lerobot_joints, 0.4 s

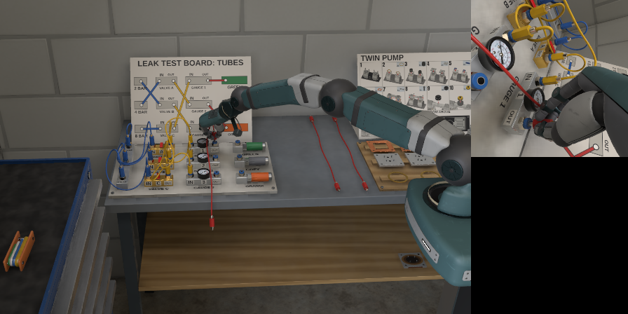R joints 49 78 37 19 -44, 591 -628 879, -13 -49 -86, 97 -26 0, 3, tips 15 37 124, 24 52 125, 7 59 126. Torso joints 661. Base. Camera 633 1034 1797, -6 -85 -52, -100 7 0
{"j1.pos": 48.9, "j2.pos": 77.5, "j3.pos": 37.3, "j4.pos": 18.7, "j5.pos": -44.2, "grip.pos": 3, "thumb_x.pos": 14.7, "thumb_y.pos": 36.9, "thumb_z.pos": 124.2, "index_x.pos": 23.6, "index_y.pos": 51.8, "index_z.pos": 125.1, "middle_x.pos": 6.6, "middle_y.pos": 58.6, "middle_z.pos": 125.9, "t1.pos": 660.7, "forward.pos": 0.0, "left.pos": 0.0, "turn_left.pos": 0.0}

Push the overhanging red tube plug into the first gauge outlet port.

{"j1.pos": 48.9, "j2.pos": 77.2, "j3.pos": 38.4, "j4.pos": 17.9, "j5.pos": -44.2, "grip.pos": 0, "thumb_x.pos": 16.1, "thumb_y.pos": 50.7, "thumb_z.pos": 119.3, "index_x.pos": 22.6, "index_y.pos": 47.5, "index_z.pos": 123.5, "middle_x.pos": 5.9, "middle_y.pos": 50.8, "middle_z.pos": 122.4, "t1.pos": 660.5, "forward.pos": -0.1, "left.pos": 0.0, "turn_left.pos": 0.0}
